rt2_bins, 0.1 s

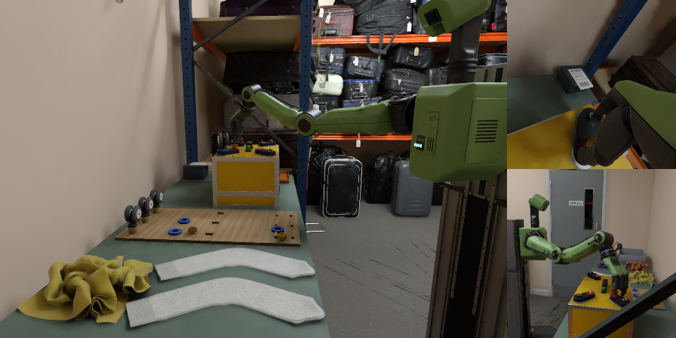R 541 -691 240, 4 2 -100, 35 -94 -1, 22, tips 14 19 125, 15 68 125, 6 44 74, -10 40 66. Base. Camera 704 723 391, -16 -97 -20, -99 17 0

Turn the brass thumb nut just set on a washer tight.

0 123 138 127 127 131 124 221 129 129 128 128 128 128 128 128 128 128 128 128 128 128 128
